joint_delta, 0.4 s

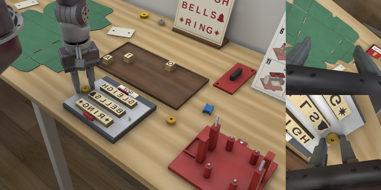R joints 2 48 42 101 -1 -11 -42, 319 -197 835, -1 0 -100, -66 76 1, 30. L joints 1 19 38 85 0 38 -1, 459 199 1052, 0 0 -100, 0 100 0, 94. Torso joints 838. Base. Camera -277 -563 1396, 71 23 -66, 30 -95 -1

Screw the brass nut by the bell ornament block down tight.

R492492517504502484004500 B500500500
